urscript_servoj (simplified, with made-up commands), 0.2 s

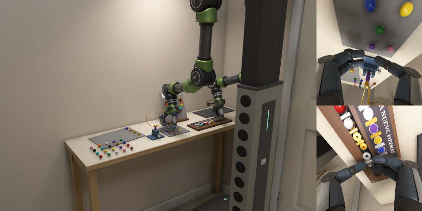R joints -15 -16 88 23 -104 40, 254 -140 832, -1 -5 -100, 90 -43 2, 11, tips 0 -15 129, 12 15 130, -12 12 130. L joints -8 -6 79 -10 -109 16, 352 246 839, 12 32 -94, -99 -1 -13, 20, tips 0 19 129, 12 -18 130, -12 -18 131. Torso joints 828. Base. Camera -921 1343 1487, 74 -61 -29, -63 -77 -1
right: servoj([-0.2562, -0.2791, 1.5318, 0.3981, -1.8090, 0.7027])
right: rq_move(232)
right: set_thumb([0.000, -0.015, 0.129])
right: set_index([0.012, 0.015, 0.130])
right: set_middle([-0.012, 0.012, 0.130])
left: servoj([-0.1431, -0.0974, 1.3763, -0.1672, -1.8965, 0.2834])
left: rq_move(215)
left: set_thumb([0.000, 0.019, 0.129])
left: set_index([0.012, -0.018, 0.130])
left: set_middle([-0.012, -0.018, 0.131])
set_torso([0.828])
set_base([0.000, 0.000, 0.0000])

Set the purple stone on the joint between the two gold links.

right: servoj([-0.2681, -0.2757, 1.5246, 0.4040, -1.8012, 0.7118])
right: rq_move(238)
right: set_thumb([0.000, -0.014, 0.128])
right: set_index([0.012, 0.013, 0.129])
left: servoj([-0.1437, -0.0952, 1.3659, -0.1673, -1.8885, 0.2840])
left: set_middle([-0.012, -0.018, 0.130])
set_base([0.000, 0.000, -0.0001])
